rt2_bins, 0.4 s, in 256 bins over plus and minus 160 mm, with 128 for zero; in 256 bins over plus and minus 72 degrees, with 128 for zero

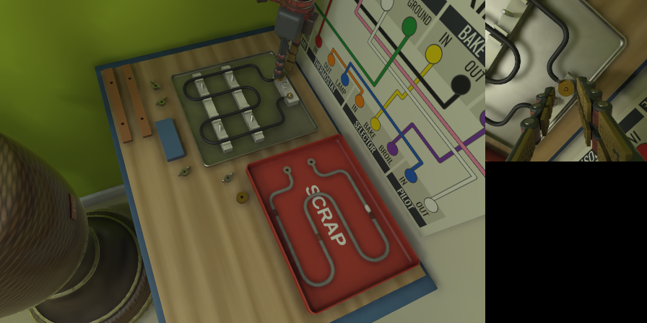R 771 185 79, 1 0 -100, 70 71 1, 30. Camera 473 -305 651, 19 41 -89, 95 -30 7

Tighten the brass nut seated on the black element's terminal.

0 128 128 129 127 128 208 196
